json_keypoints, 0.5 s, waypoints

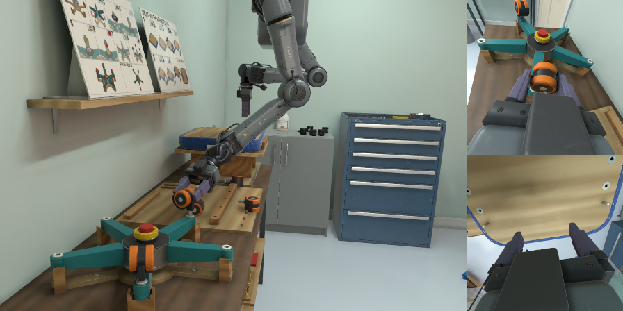R 170 -330 312, 0 0 -100, 0 -100 0, 94. L 245 538 140, 30 86 -42, 94 -33 1, 57. Base. Camera -34 1600 474, 13 -97 -19, -99 -14 3
{"right": {"points": [170.1, -329.8, 431.8, 170.0, -272.8, 311.8, 170.1, -386.8, 311.8]}, "left": {"points": [208.9, 435.2, 190.9, 281.1, 525.3, 140.5, 208.5, 550.5, 140.0]}, "base": [0.0, 0.0, 0.000]}

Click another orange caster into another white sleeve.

{"right": {"points": [170.2, -329.8, 431.8, 170.1, -272.7, 311.8, 170.1, -386.7, 311.8]}, "left": {"points": [208.6, 435.2, 179.6, 287.5, 523.0, 129.2, 201.6, 552.8, 128.7]}, "base": [0.0, 0.2, 0.000]}
